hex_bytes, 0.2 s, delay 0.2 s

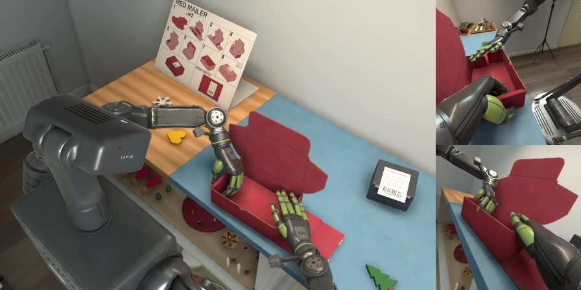R 167 1024 664, -32 80 51, 8 -52 85, 26, tips 52 105 74, 27 144 97, 5 148 108, -18 144 98, -40 122 87. L 7 1006 785, -30 86 -42, -79 2 61, 15, tips 18 -31 123, 20 -61 124, 4 -61 123, -12 -62 121, -28 -62 109. Base. Camera 1893, 0 72 70, 100 0 0

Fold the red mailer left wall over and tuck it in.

7DD7F665686977A7EEB7E8008008008008008008007E78198018107F07FF8087F281B7FE7B77FE8077FED5F80080D80080081C80180081C8018078287FA80781E800800800800
